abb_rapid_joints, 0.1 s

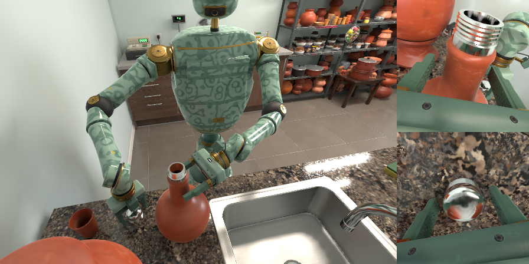R joints 61 55 -75 76 -130 88 -41, 480 -408 25, 0 1 -100, -58 81 1, 75. L joints 56 -6 -61 62 -105 27 -47, 541 -234 214, 33 -92 -20, -94 -33 0, 80. Torso joints 450. Camera 884 -240 655, -79 14 -60, 20 98 -3
T_ROB_R: MoveAbsJ [60.9,55.0,-75.4,76.1,-130.0,88.2,-41.0], vmax, fine, tool0;
T_ROB_R: g_MoveTo 75.1;
T_ROB_L: MoveAbsJ [55.8,-5.7,-61.0,62.4,-104.6,27.3,-47.4], vmax, fine, tool0;
T_ROB_L: g_MoveTo 79.6;
Set_torso [449.5];

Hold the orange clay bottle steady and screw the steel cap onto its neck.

T_ROB_R: MoveAbsJ [59.9,54.3,-75.3,74.8,-130.0,86.6,-40.8], vmax, fine, tool0;
T_ROB_L: MoveAbsJ [56.1,-8.4,-60.3,58.0,-101.8,27.0,-51.6], vmax, fine, tool0;
